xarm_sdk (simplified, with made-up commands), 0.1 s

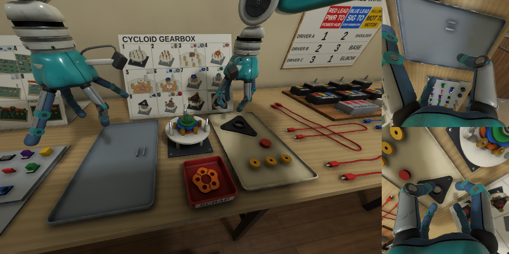R 481 -202 107, 1 1 -100, 100 7 1, 54, tips 0 -33 123, 33 0 123, 0 33 123, -33 0 123. L 428 156 131, 0 1 -100, -57 -82 -1, 62, tips 0 37 123, 96 0 108, 0 -38 123, -95 0 110. Base. Head -10 38. Camera 162 -15 285, 77 -14 -62, -18 -98 0
right.set_servo_cartesian([480.5, -201.9, 107.5, 179.5, -0.4, 94.1])
right.set_gripper_position(361)
right.move_thumb(0.0, -33.5, 122.9)
right.move_index(33.3, 0.0, 123.4)
right.move_middle(0.0, 33.5, 123.1)
right.move_ring(-33.4, 0.0, 123.4)
left.set_servo_cartesian([428.2, 156.1, 131.0, -179.6, 0.2, -34.9])
left.set_gripper_position(416)
left.move_thumb(0.0, 37.1, 123.0)
left.move_index(96.1, 0.0, 108.2)
left.move_middle(0.0, -37.9, 122.9)
left.move_ring(-94.9, 0.0, 109.8)
base.move(0.0, 0.0, 0.0)
head.move(-10.1, 38.0)

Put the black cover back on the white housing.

right.set_servo_cartesian([485.9, -231.1, 75.8, 179.6, -0.4, 100.7])
right.set_gripper_position(367)
right.move_thumb(0.0, -33.7, 123.3)
right.move_index(34.1, 0.0, 123.4)
right.move_middle(0.0, 33.9, 123.0)
right.move_ring(-34.1, 0.0, 123.3)
left.set_servo_cartesian([428.3, 156.0, 131.1, -179.6, 0.2, -34.9])
left.set_gripper_position(415)
left.move_thumb(0.0, 37.3, 123.0)
left.move_index(96.2, 0.0, 108.1)
left.move_middle(0.0, -37.5, 122.9)
left.move_ring(-96.7, 0.0, 108.0)
